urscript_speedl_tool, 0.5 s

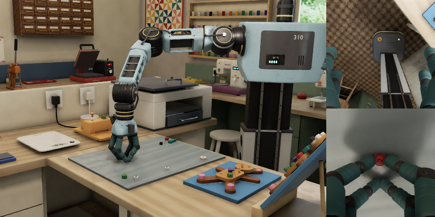R -122 432 1245, 0 100 0, 81 0 58, 10, tips 18 -14 130, 19 12 130, -19 5 130, -19 -7 130. L 567 106 1172, 0 100 0, -100 0 3, 112, tips 19 66 131, 19 -66 131, -19 -66 131, -19 66 131. Base. Camera 455, 0 21 98, 100 -2 0

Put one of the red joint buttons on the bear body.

speedl(in_tool([-0.122, 0.084, -0.106, 0.01, 0.01, -0.46]), a=5) # right
rq_move(255) # right
set_thumb([0.000, 0.000, 0.000]) # right
set_index([0.000, 0.000, 0.000]) # right
set_middle([0.000, 0.000, 0.000]) # right
set_ring([0.000, 0.000, 0.000]) # right
speedl(in_tool([0.000, 0.000, 0.000, 0.00, 0.00, 0.00]), a=5) # left
rq_move(0) # left
set_thumb([0.000, 0.000, 0.000]) # left
set_index([0.000, 0.000, 0.000]) # left
set_middle([0.000, 0.000, 0.000]) # left
set_ring([0.000, 0.000, 0.000]) # left
set_base([0.000, 0.000, 0.000])
